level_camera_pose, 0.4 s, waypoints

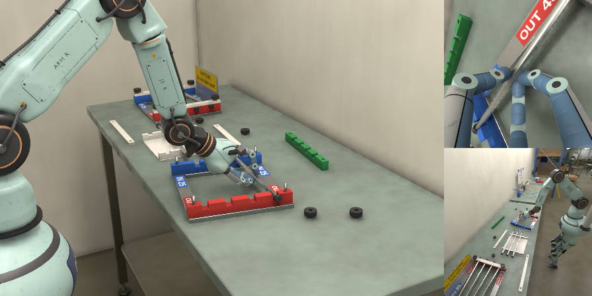R 51 591 1289, 69 67 27, -63 74 -25, 5, tips 0 -18 146, 5 4 145, -5 4 146. Base. Camera 623, -1 37 93, 100 4 0
R513648572569567527437574475005t500500500i500500500m500500500 B500500500

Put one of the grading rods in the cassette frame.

R513648572570567526438574476018t500492500i508505501m491505501 B501500500
